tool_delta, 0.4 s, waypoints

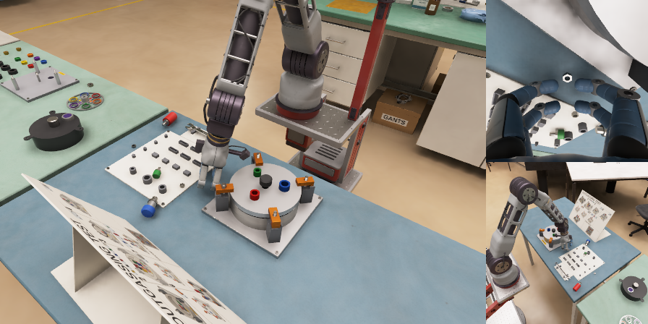R -85 650 687, -22 98 0, -1 0 -100, 21, tips 18 -19 131, 18 18 131, -18 18 130, -18 -18 131. Base. Camera 665, 2 64 77, 100 -2 0

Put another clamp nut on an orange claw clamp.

R503503512499500496499t500500500i500500500m500500500r500500500 B500500500
